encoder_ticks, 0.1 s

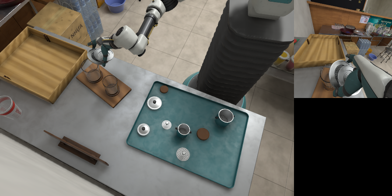R joints 4 60 80 14 -91 133, 344 -739 158, 32 -33 -89, -68 -73 3, 96, tips 15 -2 125, 24 130 110, 4 115 125, -10 40 66, -22 39 60. Torso joints 379. Base. Camera 902 -380 943, -44 -10 -89, -21 98 0
2093,2732,2953,2204,1017,3566,96,15,-2,125,24,130,110,4,115,125,-10,40,66,-22,39,60,379,0,0,2048

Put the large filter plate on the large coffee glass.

2261,2663,2804,2129,1010,3402,95,15,4,125,24,130,111,4,108,127,-10,40,66,-21,39,60,379,0,0,2048
